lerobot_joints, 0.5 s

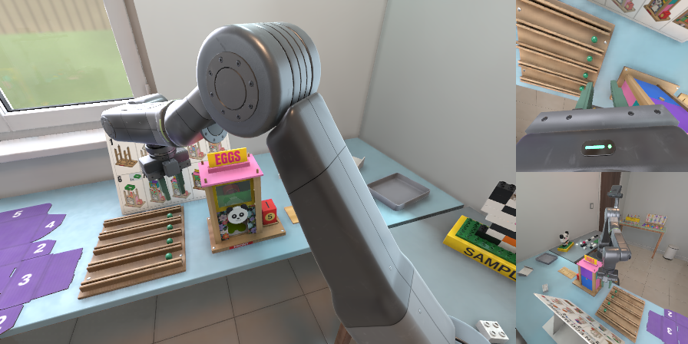R joints -38 45 56 0 79 15, 583 328 914, 0 0 -100, 40 -92 0, 32. Torso joints 330. Base. Camera 21 242 1303, 81 -22 -54, -29 -96 -3
{"j1.pos": -38.1, "j2.pos": 44.5, "j3.pos": 55.8, "j4.pos": 0.0, "j5.pos": 79.3, "j6.pos": 14.6, "grip.pos": 29, "t1.pos": 330.2, "forward.pos": 0.0, "left.pos": 0.0, "turn_left.pos": 0.0}

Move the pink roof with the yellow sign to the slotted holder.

{"j1.pos": -35.8, "j2.pos": 37.8, "j3.pos": 54.3, "j4.pos": -0.1, "j5.pos": 87.9, "j6.pos": -9.2, "grip.pos": 29, "t1.pos": 330.2, "forward.pos": -0.2, "left.pos": 0.2, "turn_left.pos": 0.0}
